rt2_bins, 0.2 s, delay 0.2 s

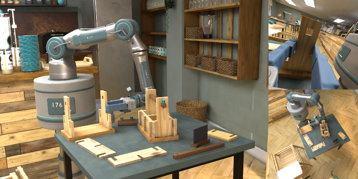R 323 236 114, 33 -94 0, -94 -33 0, 49. Base. Camera 1812 314 481, -98 5 -19, 6 100 -3

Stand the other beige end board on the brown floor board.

0 128 128 127 127 128 128 148 128 128 128
